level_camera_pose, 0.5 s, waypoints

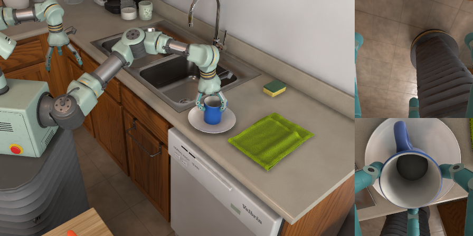R 148 846 1144, 16 98 8, -14 10 -99, 72, tips 0 -53 146, 39 22 146, -31 16 146. L -516 807 1422, 0 100 0, 99 0 -12, 142, tips 0 82 147, 71 -41 147, -71 -41 147. Camera 936, 1 62 78, 100 -1 0
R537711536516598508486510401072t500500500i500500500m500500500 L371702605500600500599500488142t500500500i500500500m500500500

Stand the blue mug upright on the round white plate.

R537711536516598508486510401100t500486500i513507500m480512501
